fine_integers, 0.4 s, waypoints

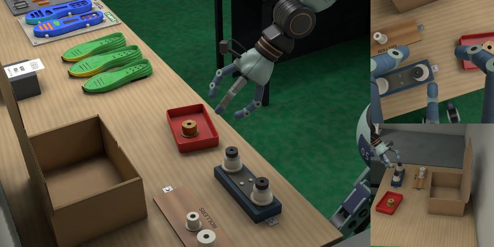R 453 -95 188, 62 -14 -77, -63 -68 -38, 70, tips 0 -43 147, 37 21 146, -37 22 146. Camera 953 822 876, -33 -75 -57, -90 44 -7
45259,-9493,18752,-25690,11850,-10016,7000,0,-4337,14676,3740,2132,14635,-3654,2187,14620

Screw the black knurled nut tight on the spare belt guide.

45109,-11007,19931,-24812,11800,-11868,7029,0,-4340,14616,3752,2131,14629,-3675,2218,14600
